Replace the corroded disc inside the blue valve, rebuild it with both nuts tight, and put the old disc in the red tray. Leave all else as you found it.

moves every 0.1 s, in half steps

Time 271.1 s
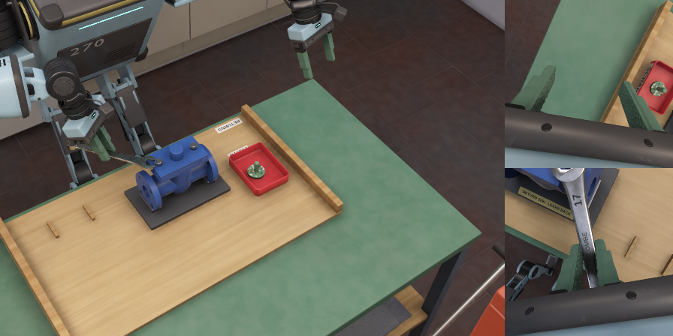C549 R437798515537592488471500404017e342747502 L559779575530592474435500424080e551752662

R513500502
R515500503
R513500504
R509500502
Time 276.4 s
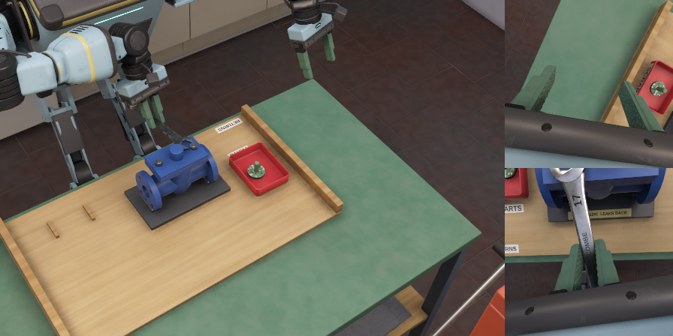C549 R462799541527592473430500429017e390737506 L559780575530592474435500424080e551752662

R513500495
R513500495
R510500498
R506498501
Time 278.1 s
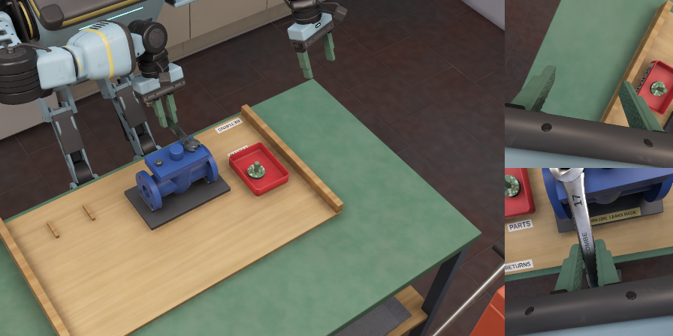C549 R470799542522592468418499442017e400736510 L559779575530592474435500424080e551752662

R527498511498532498500
R531500510498534498500
R530500509500536498500
R532500506499536496500
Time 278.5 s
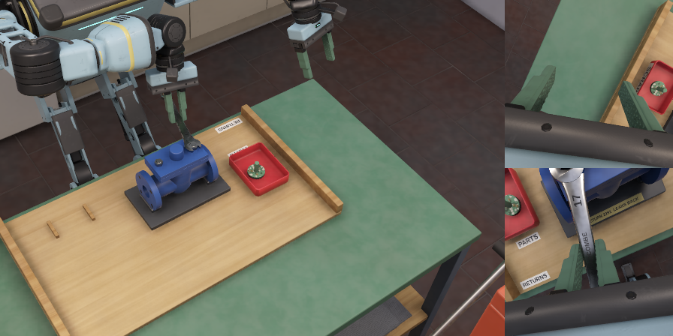C549 R475799545512592464406499465017e410735516 L559779575530592474435500424080e551752662

R534500506497536496500
R535500503498536498500
R533498502500534498500
R532500498499532496500
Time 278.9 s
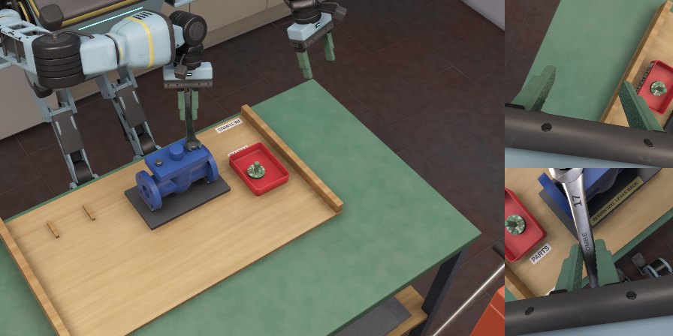C549 R481799547502592462400498490017e418736523 L559779575530592474435500424080e551752662

R532500496497530496500
R528498495497526496500e523498524
R525498493497522496500e521498523
R519500494499514496500e510502510
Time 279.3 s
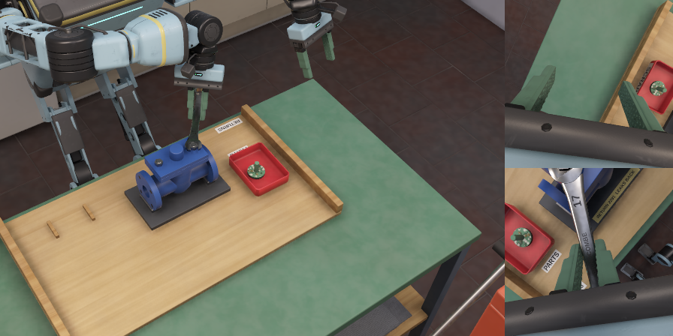C549 R485799547495592462400498509018e424737528 L559779575530592474435500424080e551752662

Re505500505
hold
hold
R505498495
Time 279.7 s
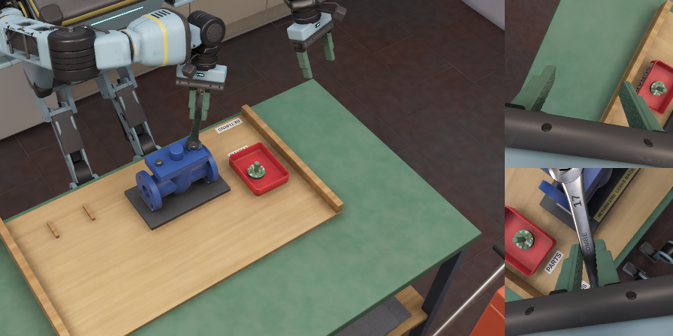C549 R486799547494592462401498511017e424737528 L559779575530592474435500424080e551752662

R503498495498498498500
R502500498498496498500
R498498500498494498500
R495498507500494498500
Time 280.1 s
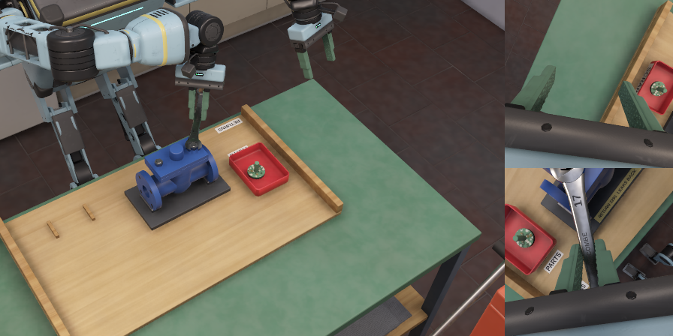C549 R486799547496592461400499509017e424736528 L559780575530592474435500424080e551752662

R493498516500494500500
R492494524500496500500
R493490526
R493486528500498500500
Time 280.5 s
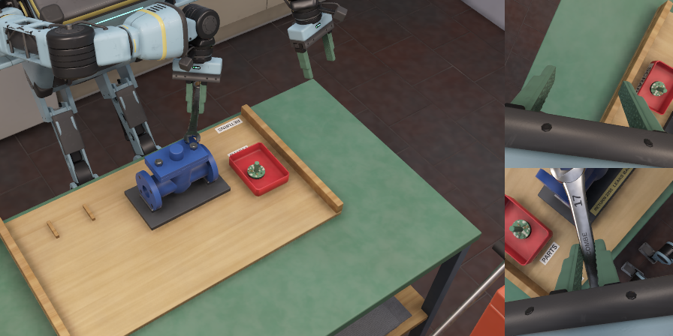C549 R484797552497592461400500506017e424735528 L559780575530592474435500424080e551752662

R493480526
R489472516500502500500
R483468505500504500500
R471468489500508500500
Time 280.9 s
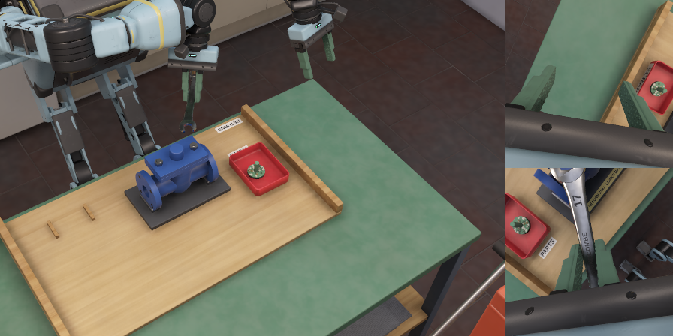C549 R481791555497592461400500507017e423732529 L559780575530592474435500424080e551752662

R462472473500512500500
R449476455500516500500e452470471
R440482440500518500500e437460467
R432488432500522500500e429472461
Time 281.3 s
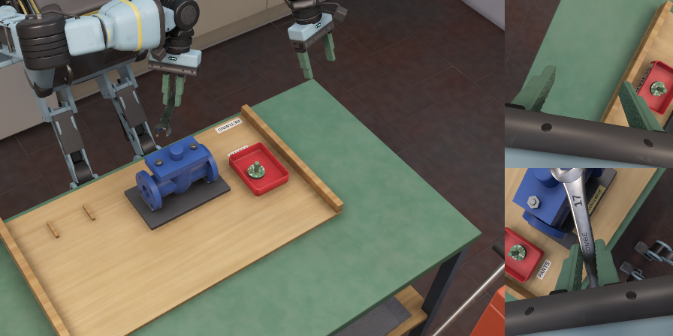C549 R469786544492592462402500520017e412726523 L559779575530592474435500424080e551752662

R429494428500522502500
R427498424500522502500
R427498424500522500500
R427498426498522500500
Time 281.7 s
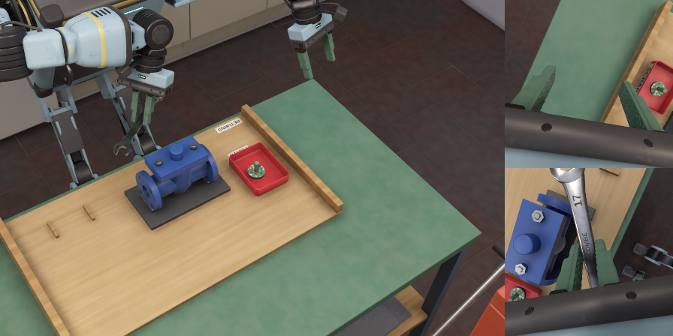C549 R452786528486592464407500536017e395725513 L559780575530592474435500424080e551752662

R427498426498522502500
R428498424500524502500
R429500426500522500500e419506479
R430504430498522500500
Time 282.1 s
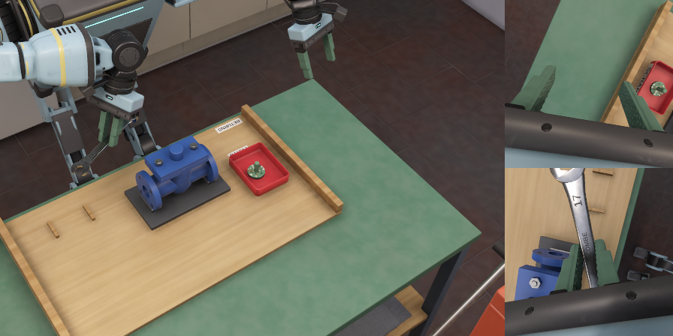C549 R436786511480592467414500552017e376727507 L559780575530592474435500424080e551752662

R434510433498522500500
R442526442500522500500
R452540450500522500500
R462560460498522500500
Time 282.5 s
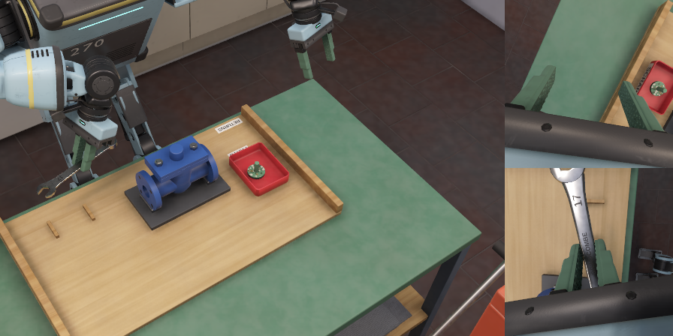C549 R423793499474592471425500566017e363733504 L559780575530592474435500424080e551752662

R470576471500522500500
R478586480500522500500e496536489
R481592483500520500500
R485588487498518500500
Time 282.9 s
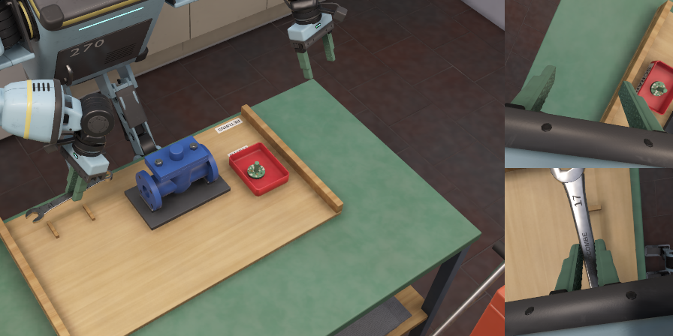C549 R418813494469592476437500577017e361742501 L559780575530592474435500424080e551752662

R488578488498516500500
R490566492500512500500
R493554495500508500500
R498536498
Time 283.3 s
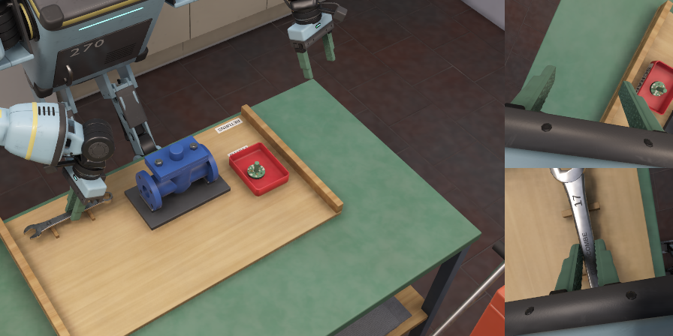C549 R416827493467592478443500582017e362750499 L559779575530592474435500424080e551752662

R500522500
R500514500
R500508500
R500502500
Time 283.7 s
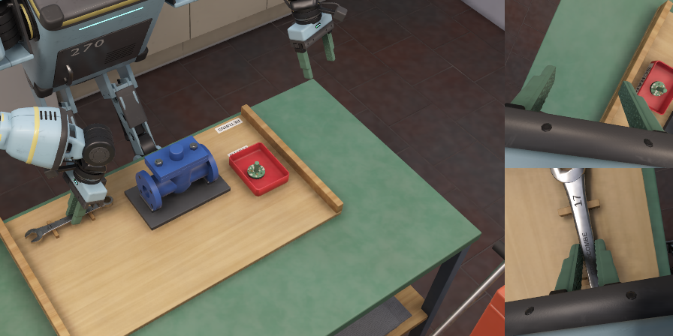C549 R416830493467592478443500582017e363752499 L559779575530592474435500424080e551752662

hold
hold
R500502500500500500528
hold
hold
